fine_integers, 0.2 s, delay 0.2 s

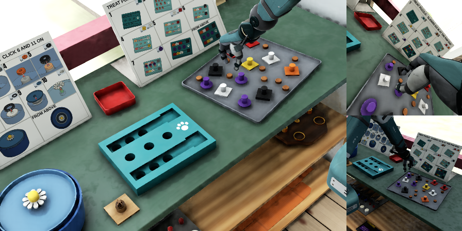R 635 42 941, 0 0 -100, 100 4 0, 18, tips 15 24 125, 15 70 125, 6 43 74. Camera -222 764 1785, 63 -36 -68, -57 -82 -9
63465,4236,94128,-21704,-22636,13,1763,1481,2396,12454,1533,6974,12509,636,4344,7434

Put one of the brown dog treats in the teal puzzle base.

61815,-4778,92214,-23435,-20907,51,1787,1476,2427,12472,1521,7006,12512,632,4343,7444
